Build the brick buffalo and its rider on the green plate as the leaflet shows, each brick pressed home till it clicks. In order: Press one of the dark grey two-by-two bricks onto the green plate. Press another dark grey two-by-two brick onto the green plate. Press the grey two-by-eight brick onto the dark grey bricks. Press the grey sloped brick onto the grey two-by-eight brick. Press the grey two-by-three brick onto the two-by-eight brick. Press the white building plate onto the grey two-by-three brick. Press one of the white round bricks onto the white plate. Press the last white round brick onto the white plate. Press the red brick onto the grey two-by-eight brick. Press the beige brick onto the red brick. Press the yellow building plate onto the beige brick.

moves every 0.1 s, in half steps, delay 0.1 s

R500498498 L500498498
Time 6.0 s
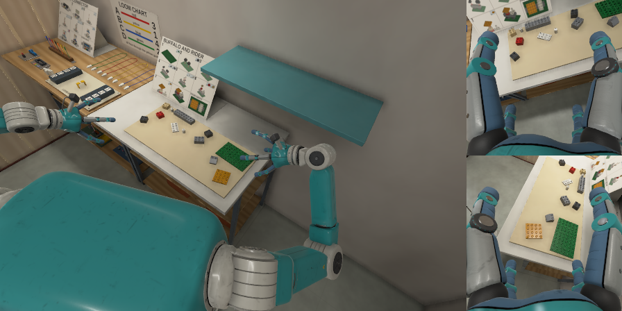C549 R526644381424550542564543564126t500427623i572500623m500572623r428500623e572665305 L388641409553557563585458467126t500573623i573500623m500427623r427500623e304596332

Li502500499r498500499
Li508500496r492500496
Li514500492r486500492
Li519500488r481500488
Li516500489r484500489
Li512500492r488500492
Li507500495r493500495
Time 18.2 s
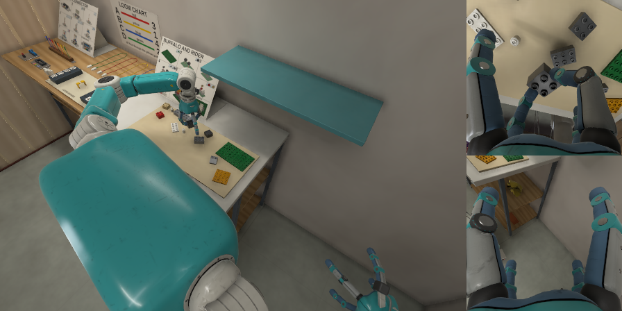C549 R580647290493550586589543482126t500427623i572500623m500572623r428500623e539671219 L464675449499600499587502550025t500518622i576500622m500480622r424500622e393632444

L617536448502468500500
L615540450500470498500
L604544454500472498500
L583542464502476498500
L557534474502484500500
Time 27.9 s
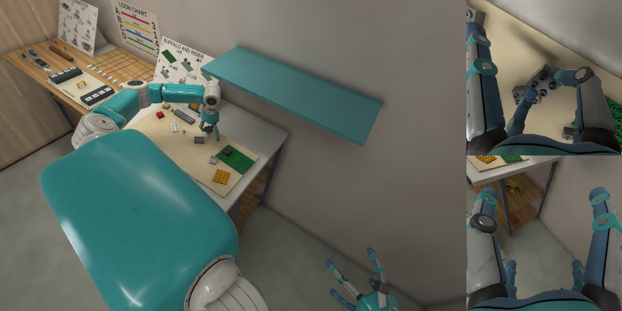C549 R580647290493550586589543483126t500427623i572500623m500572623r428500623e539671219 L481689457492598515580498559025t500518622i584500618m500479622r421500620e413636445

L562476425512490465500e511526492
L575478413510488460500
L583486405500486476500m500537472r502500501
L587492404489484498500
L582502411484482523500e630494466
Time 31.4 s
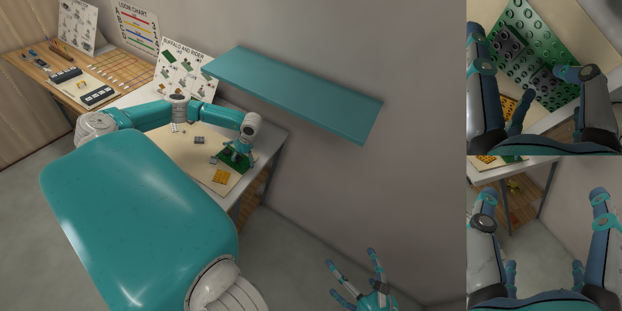C549 R580647290493550586589543483126t500427623i572500623m500572623r428500623e539671219 L516691419487598512564499577041t500526622i586500617m500472623r421500620e453638430

L447476547506502473500
L430478564511502460500m500499500r491500493
L417482573517502455500i504500497
L415486573521502456500i503500497
L411490576525502465500i503500497r498500498
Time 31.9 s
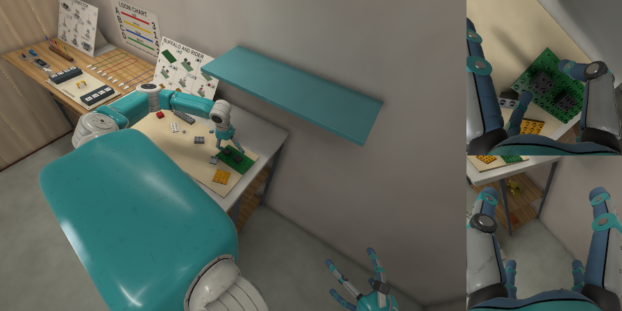C549 R580647290493550586589543483126t500427623i572500623m500572623r428500623e539671219 L500686435518596522560472575051t500532623i592500612m500467623r406500610e425637442

L410492582524500476500i503500497
L409494586519498491500i505500496r499500499
L411494586511496504500
L413496586503494518500
L413500586492494528500
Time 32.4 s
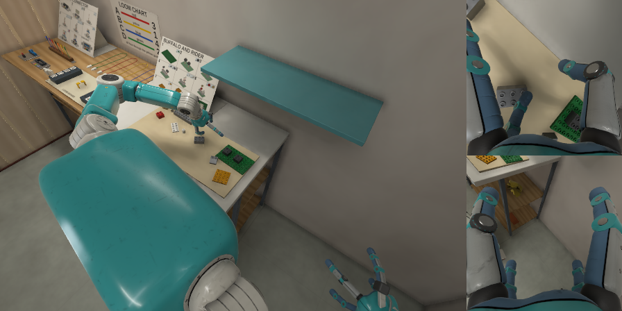C549 R580647290493550586589543483126t500427623i572500623m500572623r428500623e539671219 L476685457528589537555454569052t500532623i594500610m500467623r404500608e391631443

L415500587481494534500
L417502587473494535500
L419508585467494534500
L422514580466496530500
L441516559475498518500
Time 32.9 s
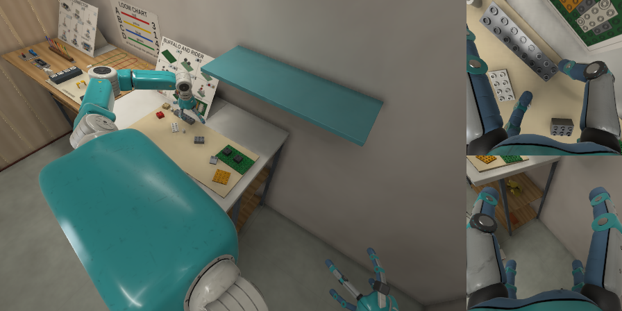C549 R580647290493550586589543483126t500427623i572500623m500572623r428500623e539671219 L453687480498599517560488579052t500532623i596500609m500467623r404500608e387623443

L463516535487500508500
L482512515495500505500
L495506505
hold
L498498500
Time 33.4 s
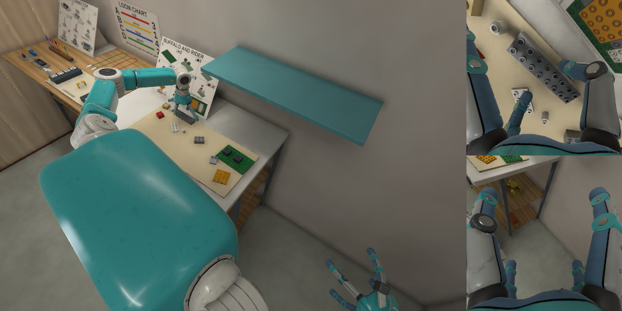C549 R580647290493550586589543483126t500427623i572500623m500572623r428500623e539671219 L446691487491599506561500580052t500532623i596500609m500467623r404500608e391625444

hold
hold
L502512500500500498500t500496500m500504500
L504524499498502498500t500495500
L502526498t500495500m500504500
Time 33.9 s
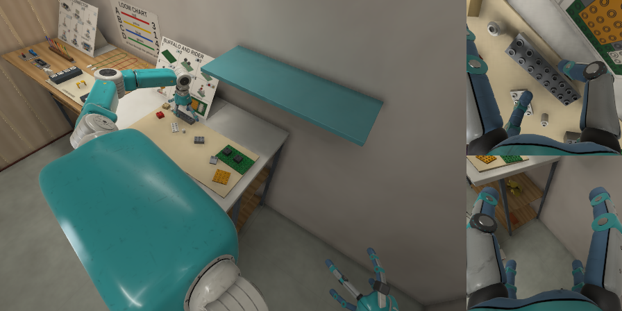C549 R580647290493550586589543483126t500427623i572500623m500572623r428500623e539671219 L446693487491599506561500579049t500531623i596500609m500469623r404500608e391625444

L502518498t500495500m500504500
L500510500t500495500m500504500
Lt500495500m500504500
Lt500495500m500504500
Lt500495500m500504500
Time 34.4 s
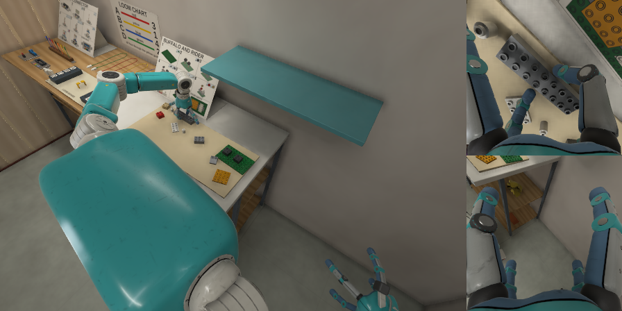C549 R580647290493550586589543483126t500427623i572500623m500572623r428500623e539671219 L446696487491599506561501579035t500523623i596500609m500474623r404500608e392628444

L500496498t500495500m500504500
Lt500495500m500504500
L500488500t500499500m500501500
L498478500t500489494i499500501m500516492r502500502
L500466498t500479487i497500503m500531481r504500504
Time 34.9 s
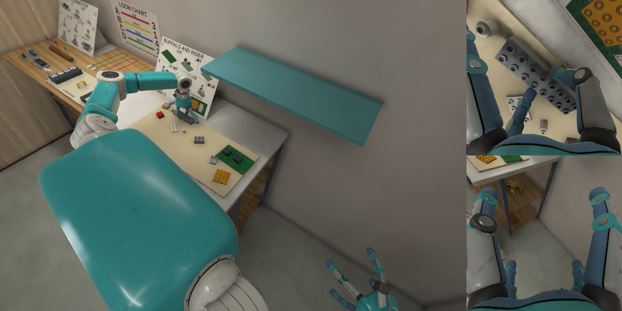C549 R580647290493550586589543483126t500427623i572500623m500572623r428500623e539671219 L446696487491599506561501579029t500519624i596500609m500476624r404500608e392628444

L500460498t500473481i494500505m500538472r505500504
L500472500t500475482i493500505m500536474r505500504
Lt500475483i494500505m500537474r505500504
Li495500504r505500504
Lt500476484i494500504r506500504
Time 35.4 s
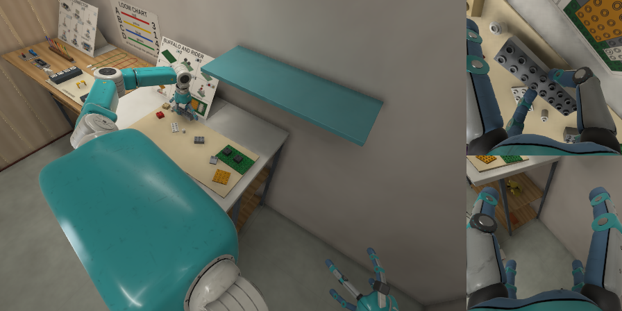C549 R580647290493550586589543483126t500427623i572500623m500572623r428500623e539671219 L446689487491599506561501579025t500516622i589500615m500478622r410500614e391625444

L500496498i496500503r506500504
Lr506500504
L503494495502500498500i498500501r506500503
L524490474511502492500i499500500
L548486447522502486500
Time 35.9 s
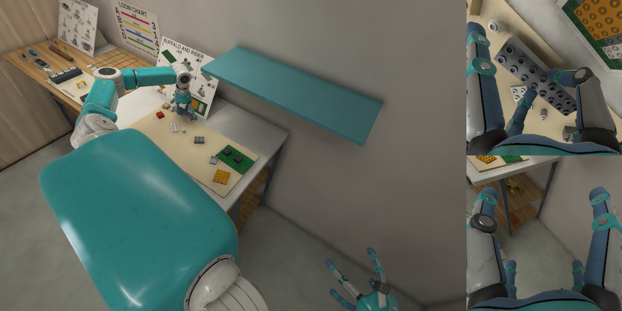C549 R580647290493550586589543483126t500427623i572500623m500572623r428500623e539671219 L447689486493599507561499579025t500516622i583500618m500478622r419500619e390624444

L563484431531502477500i498500501r504500502
L570484423534504470500i496500502r504500502
L577488416531504464500
L584490411526506463500
L586490409513506469500i497500502e531528505
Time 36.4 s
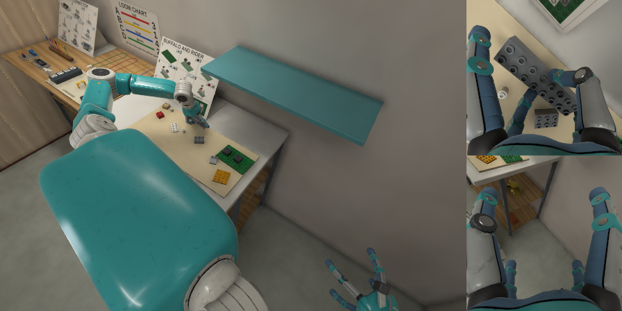C549 R580647290493550586589543483126t500427623i572500623m500572623r428500623e539671219 L466685467518592534559462572025t500516622i580500620m500478622r424500622e385625443

L588490408501504480500
L590492410487504494500
L591494412477502510500
L590496418472502525500i501500499
L586498421469500536500
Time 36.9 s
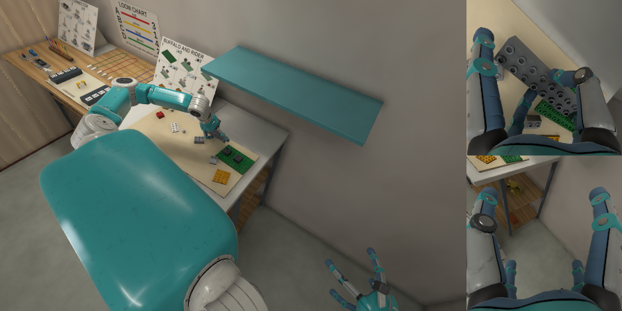C549 R580647290493550586589543483126t500427623i572500623m500572623r428500623e539671219 L491684443525593527558463573025t500516622i577500622m500478622r424500622e403634445

L581502424470500541500
L573506429474500541500i499500500
L556510446485500531500
L535512466493500517500i497500501
L513510484
